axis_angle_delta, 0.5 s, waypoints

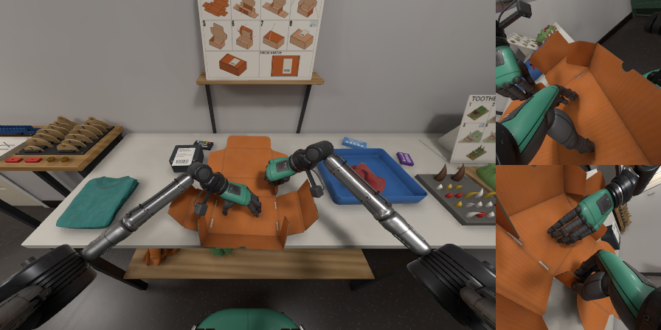R 526 -106 65, 36 -10 -93, 2 99 -10, 0, tips 15 39 124, 20 52 125, 4 52 124, -13 50 122, -28 50 110. L 429 24 16, 1 -2 -100, 1 100 -2, 96, tips 15 7 123, 21 -104 125, 8 -104 125, -13 -104 121, -28 -101 104. Base. Head 0 38. Camera 125 -1 535, 73 0 -69, 0 -100 0

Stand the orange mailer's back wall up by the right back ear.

right position: -2.4 0.4 0.0; rotation: 0.06 -1.00 0.00 8.5; thumb: 0.2 1.8 -0.7; index: -0.1 -0.9 -0.4; middle: 0.0 -0.2 -0.1; ring: 0.1 -0.4 -0.2; little: 0.0 0.1 0.0
left position: -0.1 0.6 -1.0; rotation: 0.93 0.29 0.23 1.8; gripper: 8.1; thumb: -0.1 -0.2 0.0; index: 0.0 0.0 0.0; middle: -0.4 1.3 0.2; little: -0.1 -0.2 -0.1
base: 0.0 0.0 0.0
head: 0.0 -0.1
